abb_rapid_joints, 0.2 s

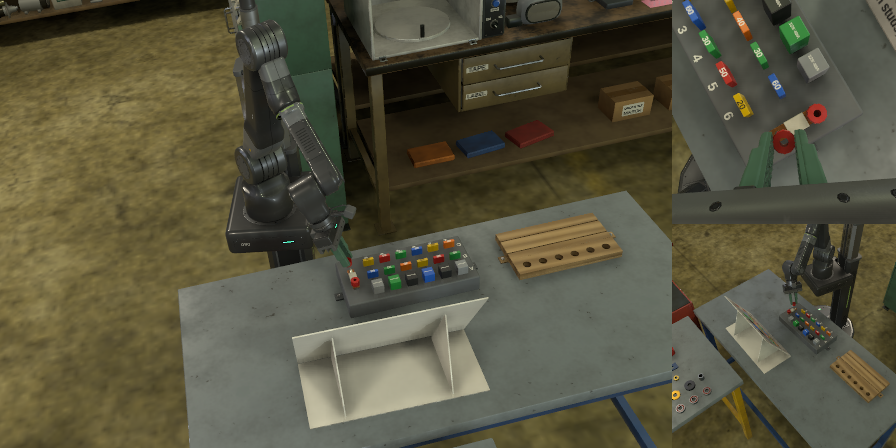R joints -35 25 105 26 36 -63, 407 244 113, 7 37 -93, 98 -19 0, 20. Torso joints 501. Base. Camera 1804 365 1406, -76 -7 -64, -2 100 -9
MoveAbsJ [-35.2,25.1,104.8,25.5,36.5,-62.6], vmax, fine, tool0;
g_MoveTo 20.0;
Set_torso [501.0];
Set_base [0.0,0.0,0.0];

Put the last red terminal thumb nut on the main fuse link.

MoveAbsJ [-36.3,26.2,105.8,26.7,34.7,-64.0], vmax, fine, tool0;
g_MoveTo 0.0;
Set_base [0.0,0.1,0.0];
